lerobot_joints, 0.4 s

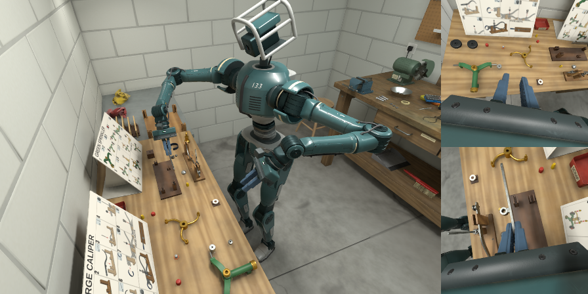R joints 84 53 -99 101 -80 49 -33, 490 -154 164, 15 50 -85, 96 -28 1, 4. L joints 111 99 -109 127 -90 48 -2, 422 337 282, 60 -36 -72, -51 -86 0, 23. Torso joints 500. Base. Camera 850 793 896, -47 -66 -58, -80 60 -2
{"right_j1.pos": 83.5, "right_j2.pos": 53.0, "right_j3.pos": -98.6, "right_j4.pos": 100.7, "right_j5.pos": -80.0, "right_j6.pos": 49.2, "right_j7.pos": -32.9, "right_grip.pos": 4, "left_j1.pos": 110.6, "left_j2.pos": 98.9, "left_j3.pos": -109.5, "left_j4.pos": 127.3, "left_j5.pos": -90.4, "left_j6.pos": 48.4, "left_j7.pos": -2.4, "left_grip.pos": 21, "t1.pos": 500.1, "forward.pos": 0.0, "left.pos": 0.0, "turn_left.pos": 0.0}

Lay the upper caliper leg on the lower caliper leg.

{"right_j1.pos": 87.6, "right_j2.pos": 63.3, "right_j3.pos": -101.3, "right_j4.pos": 123.9, "right_j5.pos": -89.6, "right_j6.pos": 48.5, "right_j7.pos": -16.9, "right_grip.pos": 0, "left_j1.pos": 110.6, "left_j2.pos": 98.8, "left_j3.pos": -109.5, "left_j4.pos": 127.3, "left_j5.pos": -90.4, "left_j6.pos": 48.4, "left_j7.pos": -2.3, "left_grip.pos": 21, "t1.pos": 500.1, "forward.pos": -0.1, "left.pos": 0.1, "turn_left.pos": 0.0}
